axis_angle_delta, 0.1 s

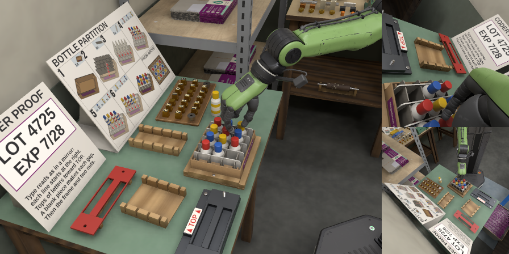R 494 -213 107, 2 -14 -99, 100 6 1, 13, tips 15 28 124, 15 66 126, 7 44 73, -10 40 66. Base. Camera 808 456 688, -22 -75 -62, -95 31 -5

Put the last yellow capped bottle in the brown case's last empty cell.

position: -0.3 -2.7 1.7; rotation: 0.00 0.00 -1.00 4.5; gripper: 1.4; thumb: 0.0 -0.2 0.0; index: 0.0 0.2 0.0; middle: 0.0 0.0 0.1; ring: 0.0 0.0 0.0
base: 0.0 0.0 0.0
